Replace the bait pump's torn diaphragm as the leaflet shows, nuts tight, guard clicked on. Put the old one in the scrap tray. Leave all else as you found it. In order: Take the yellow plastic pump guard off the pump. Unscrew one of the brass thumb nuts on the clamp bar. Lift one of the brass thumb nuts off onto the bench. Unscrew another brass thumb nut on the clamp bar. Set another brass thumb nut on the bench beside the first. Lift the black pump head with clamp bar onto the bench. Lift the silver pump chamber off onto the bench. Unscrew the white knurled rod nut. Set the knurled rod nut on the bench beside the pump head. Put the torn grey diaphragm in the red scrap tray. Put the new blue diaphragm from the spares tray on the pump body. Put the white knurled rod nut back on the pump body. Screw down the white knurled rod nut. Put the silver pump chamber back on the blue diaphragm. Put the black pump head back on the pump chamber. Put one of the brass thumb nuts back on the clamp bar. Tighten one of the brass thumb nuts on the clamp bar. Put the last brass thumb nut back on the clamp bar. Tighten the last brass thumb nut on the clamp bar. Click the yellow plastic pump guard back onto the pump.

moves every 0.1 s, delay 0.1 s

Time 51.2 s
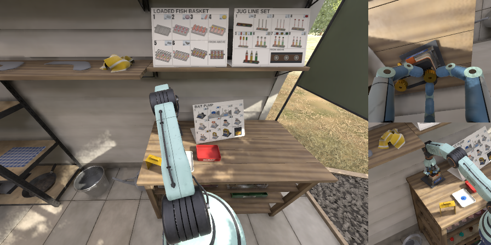C538 R470651443501600500433500574029t500477632i520511632m481511633e481562361 E410538

R500500500500554500500
R500500500500554500500
R500500500500554500500
R500500500501555500500
R500500500501555500500
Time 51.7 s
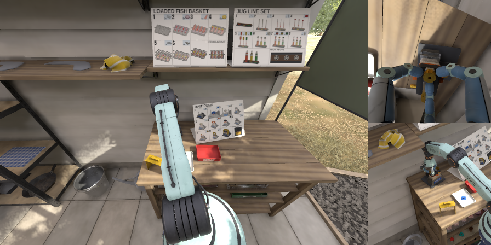C538 R470651443500600500529500596029t500477632i520511632m481511633e481562361 E410538

R500500500500554500500
R500500500500554500500
R500500500500554500500
R500500500500555500500t500505500i496498500m504497500
R500500500500555500500
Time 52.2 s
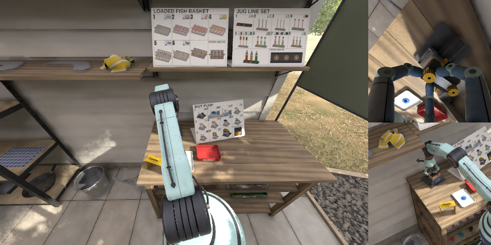C538 R470651443500600500597500524029t500477632i520511632m481511633e481561361 E410538

R500500500500550500500i496498500m504498500
R500500500500531500500t500498500i496498500
R500500500500512500500t500499500i499500500m501500499
Rt500502499i497498498m504497498
Rt500505497i494497495m507495495
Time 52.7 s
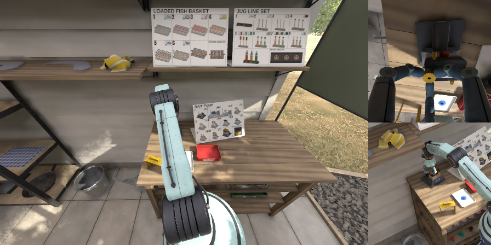C538 R470651443500600500594500466021t500481632i516509632m484510633e481562361 E410538

Ri494497496
Rt500504498m506496496
R500499500500487500500
R500499500500466500500
R500499500500451500500
R500499500500446500500i494496497m507497496
R500499500500445500500t500505497i494496496m508496495
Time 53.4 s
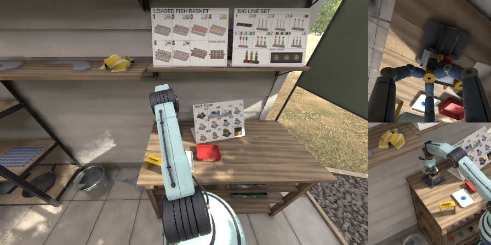C538 R470651443500600500600500509019t500481632i515509632m485509632e481562361 E410538

R500499500500445500500i493495495m509496494
R500500500500445500500
R500499499500445500500
R500499499500445500500m508496495
R500499500500445500500
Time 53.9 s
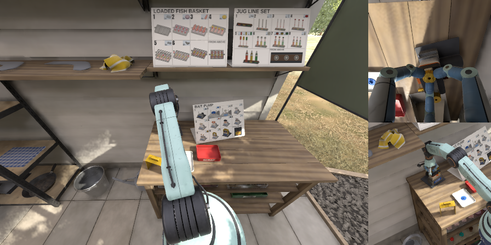C538 R470651443500600500543499590019t500482632i515508632m485509632e481562361 E410538

R500499500500445500500
R501499500500444500500
R501499500499446500500
R501499500499445500500
R501499500500445500500
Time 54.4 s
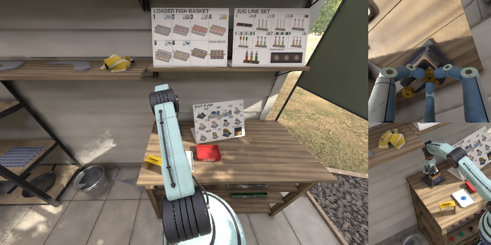C538 R470651443500600500445500583019t500482631i515508632m485509632e481562361 E410538

R501499500500445500500
R501499500500445500500
R501500500500445501500
R501499500500445501500
R501499500500445500500
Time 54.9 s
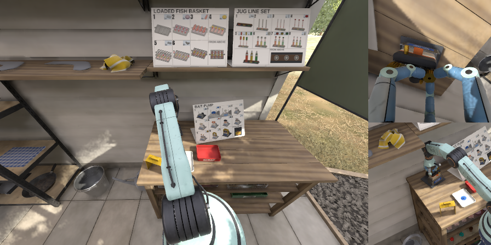C538 R470651443500600500400500496019t500482631i515509632m485509632e481562361 E410538

R501499500500444500500
R500499500500446500500
R500499500500446500500
R500497500500446500500
R500497500500457500500
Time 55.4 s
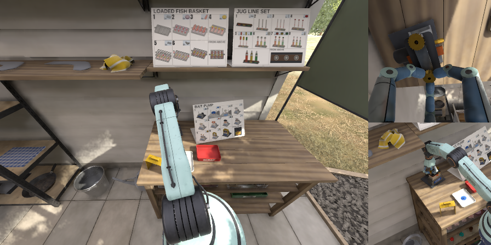C538 R470651443501600500452500412019t500482631i515508632m486510632e481562361 E410538

R500499500500480501500
R500500500
Rt500504498i493498497m506496496
Rt500503499i495498498m505496497
hold
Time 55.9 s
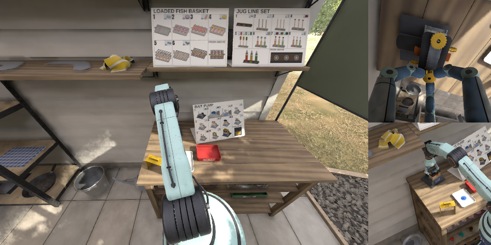C538 R470650443500600500489500401019t500482631i515508632m486509632e481561361 E410538

R500498500
R500490500
R501482499500501500500
R501484496500508500500
R502492494500517500500
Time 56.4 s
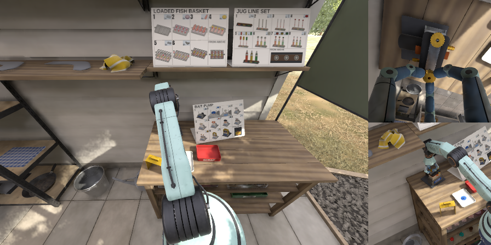C538 R470646443500600500488500401019t500481632i515508632m485509632e481560360 E410538

R504498489500530500500
R506503485500542500500
R506504482500547500500t500505497i493497496m507496496
R506505481499548500500m508496495
R505505483499548500500i492496495
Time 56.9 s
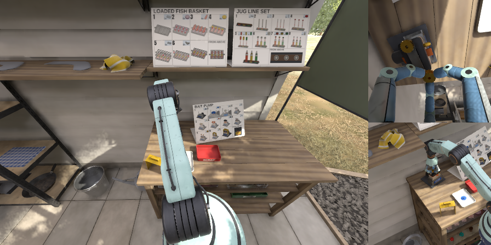C538 R472645437500600501433500426019t500481632i515508632m485509632e481552355 E410538

R505505484499549499500t500505497
R506507483499550499500
R506509482500549500500m508495495
R505510483500548500500
R505512484499549500500
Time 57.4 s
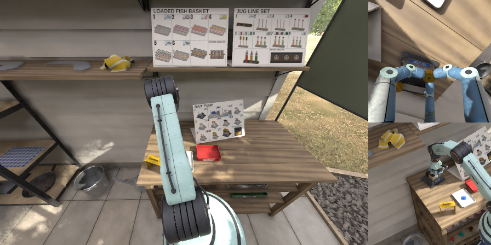C538 R475649427500600500400500509019t500482632i515508632m485509632e482545349 E410538

R505513485499550500500
R505512486500548500500
R504513486500549500500
R504514487499548500500
R504516488499547500500
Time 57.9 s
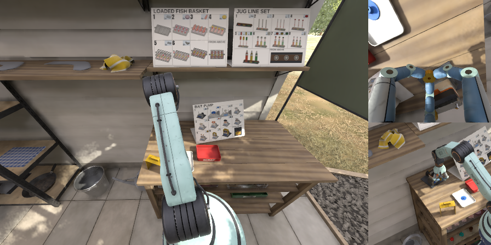C538 R478655419500600500446499584019t500482632i515508632m485509632e482543347 E410538

R503519490500542499500
R502528493500526499500
R501537496
R501541499t500504498i494497497m507496496
R500538500t500505497i493497496m508496495
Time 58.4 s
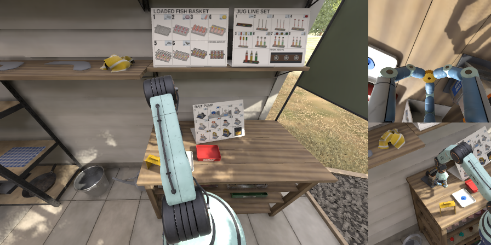C538 R479669414500600500503500600019t500482632i515508632m485509632e481547350 E410538

R500528500
R500516500501500501500t500504498i494497497m506496496
R500507500t500501499i498499499m502499499
Rt500499500i501500500m499500500
Rt500497500i503502500m497502500
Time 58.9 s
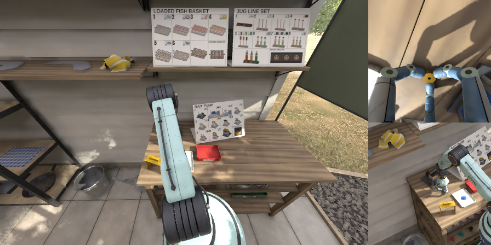C538 R479682414500600500503500600019t500481632i515508632m485509632e480554356 E410538

Rt500497500i503502500m497502500
hold
hold
hold
hold
Rm499500500
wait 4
R500501500
hold
hold
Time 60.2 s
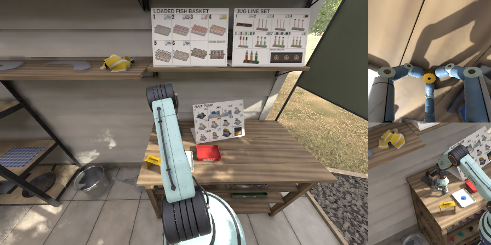C538 R479682414499600500502500600027t500478632i519510632m482511632e480554356 E410538

R500489500
R500476500
R500462500i501501500
R500452500t500500501m499500501
R501449502499501500500
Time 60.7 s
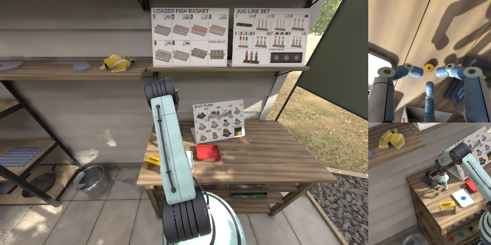C538 R479670414499600501502499600027t500478632i519511632m482511632e481548352 E410538

R502455504499505499500i501500501
R502469509499522499500
R502479513500540500500
R503487516500548500500
R504490518499550500500
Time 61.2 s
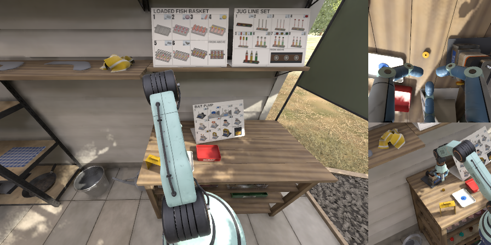C538 R480651419500600500542500591029t500478633i520511633m481511633e483540345 E410538

R504492518499550500500
R504493518500550500500
R504493519500551500500
R505494521500551500500
R505496522500551499500
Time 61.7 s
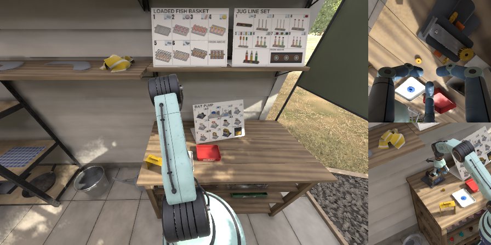C538 R482647429499600500598501519029t500478633i520511633m481511633e485545350 E410538

R504497521500550499500
R504497519500549500500
R505498519501549500500
R505498521500551499500
R504498520500548500500
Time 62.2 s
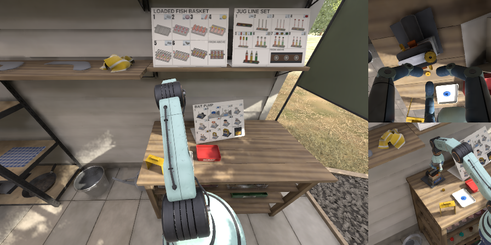C538 R485645440500600500573500431029t500478633i520511633m481511633e488553357 E410538

R503499517500542500500
R503499512500533500500
R502499507500518500500
R500499502501505500500
R500500501
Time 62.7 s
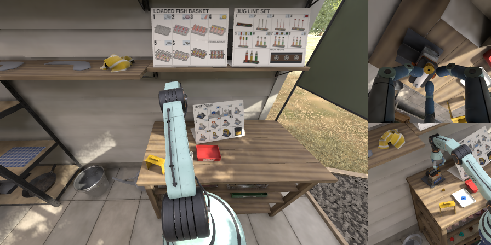C538 R486644447499600500523500403029t500478633i520511633m481511633e490561362 E410538

R500500500500500499500
hold
R500500500500500500500
R500501500
R500507501
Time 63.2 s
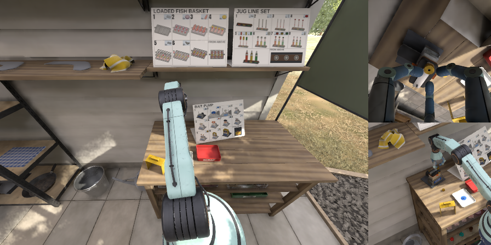C538 R486644447500600500522500403029t500478633i520511633m481511633e490561362 E410538

R500514501
R500516501
R500513500
R500507500
hold
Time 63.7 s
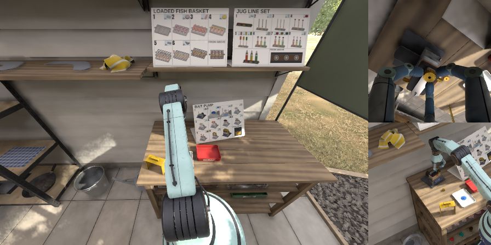C538 R486651447500600500523500403029t500478633i520511633m481511633e489563363 E410538

hold
Rt500505500i495498500m504498500
hold
Rt500505500i495498500m504497500
Rt500501500i495497500m500500499
Rt500501499i497498498m503498498
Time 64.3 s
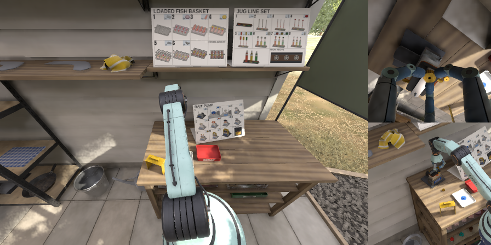C538 R486651447500600500523500403021t500482633i515509634m483510633e489563363 E410538

Rt500505496i491495494m509495494
Rt500508494i489494491m513493491
Rm512493492
Rt500507496
Ri490494493
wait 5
R500498500
hold
hold
R500498500500478500500
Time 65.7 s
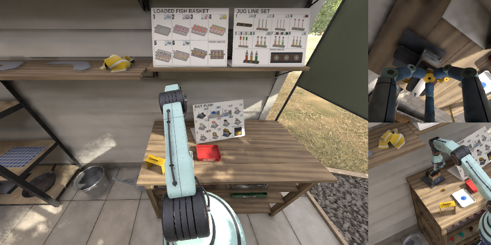C538 R486651447500600500522500403019t500483632i514508632m484509632e489563363 E410538

R500499501500455500500
R500499500500446500500
R500498500500446500500t500508495i488492491m513492491
R500499500500447501500t500510494i487492490m515491490
R500499500500446501500t500510493i486491489m516491489
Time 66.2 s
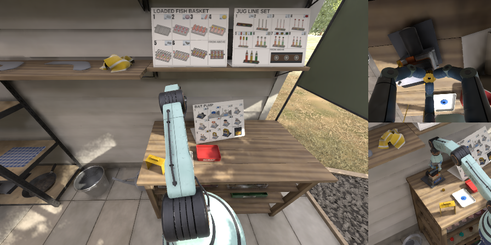C538 R486651447500600500587500451018t500483632i514508632m484509632e489563363 E410538

R500499500500447500500
R500499500501447500500
R501499500501446500500
R501499500500447500500
R501499500500447500500
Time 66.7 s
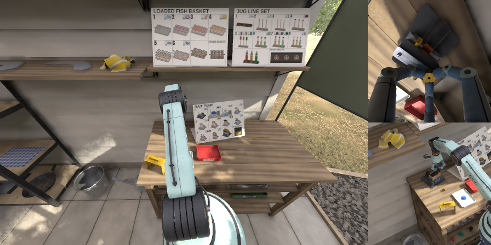C538 R486651447500600500588500548018t500482632i515507632m485508632e489563363 E410538

R501499500500447501500
R501499500500447501500
R501499500500446500500
R501499500500447500500
R501499500500447500500
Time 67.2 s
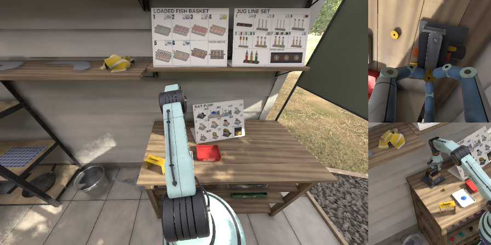C538 R486651447500600500507500600018t500482632i515507632m485509632e489563363 E410538

R501499500500446500500
R501499500500447500500t500511493i485493489m514491490
R501499500500446501500
R501499501500446501500
R502499501500447500500
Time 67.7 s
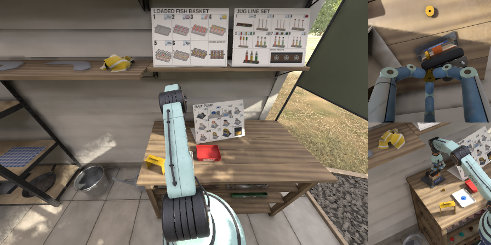C538 R486651447500600500420500559018t500482632i515507632m485509632e489563363 E410538

R501499501501446500500
R501499501500447500500
R501499501500447500500t500508495i488494492m511492492
R501499501500446500500t500503499i496498498m504497498
R501499501500453500500t500499500i501500500m499500500
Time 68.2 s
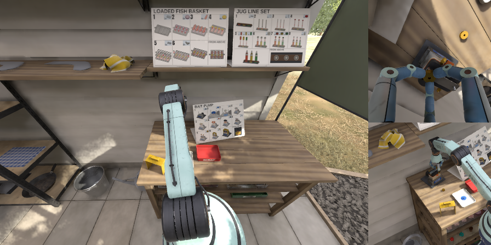C538 R486651447500600500407500463018t500482632i515508632m485509632e489563363 E410538

R501499501500491500500t500496500i503501500m497502500
R500500501500530500500t500495499i503501499m497502499
R500500501500549500500
R500500500500553500500t500499500
R500500500500553500500
